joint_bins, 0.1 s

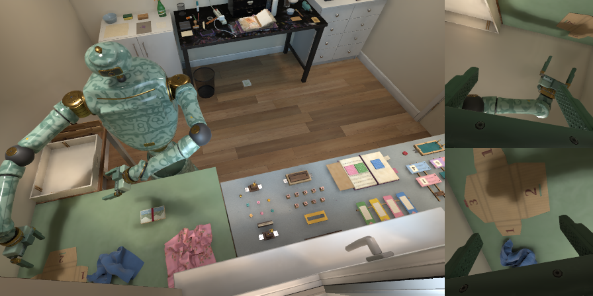R joints 88 50 -92 49 115 -81 -68, 608 -493 198, 23 1 -97, -97 0 -23, 110. L joints 98 14 -111 100 -25 8 -71, 412 -163 292, -3 -92 -40, 100 -3 -1, 110. Torso joints 372. Base. Camera 918 304 1203, -54 8 -84, 20 98 -4

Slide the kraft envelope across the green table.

127 127 128 127 128 129 127 255 127 122 126 122 159 104 142 255 129 128 128 128
